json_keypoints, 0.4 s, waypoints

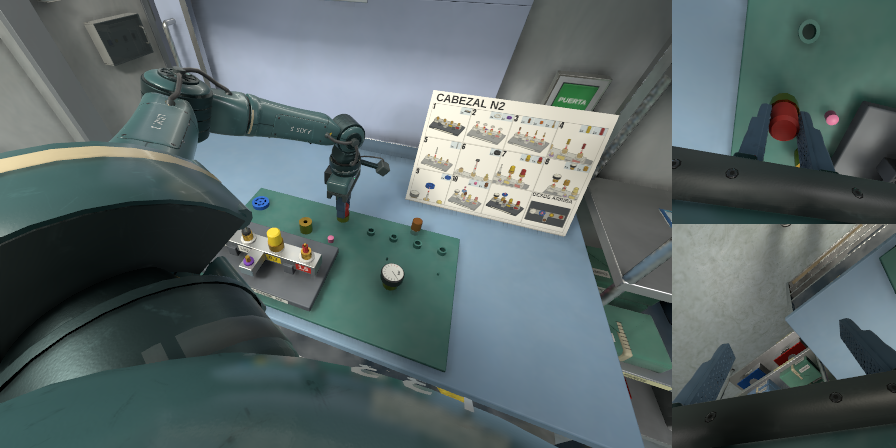R 358 -214 330, 0 0 -100, 0 100 0, 110. L 463 440 67, 0 1 -100, -89 -46 0, 27. Base. Head 47 46. Camera 85 59 562, 47 51 -72, 73 -68 0
{"right": {"points": [358.2, -213.7, 450.0, 358.1, -278.6, 329.9, 358.2, -148.6, 330.0]}, "left": {"points": [463.1, 438.3, 187.2, 441.9, 428.8, 67.1, 483.9, 450.5, 67.3]}, "base": [0.0, 0.0, 0.000], "head": [0.823, 0.799]}

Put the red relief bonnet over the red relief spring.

{"right": {"points": [357.6, -213.8, 450.1, 357.6, -278.7, 330.1, 357.6, -148.7, 330.2]}, "left": {"points": [401.6, 415.5, 233.8, 394.4, 399.9, 113.6, 407.3, 433.3, 113.9]}, "base": [0.1, 0.0, 0.000]}
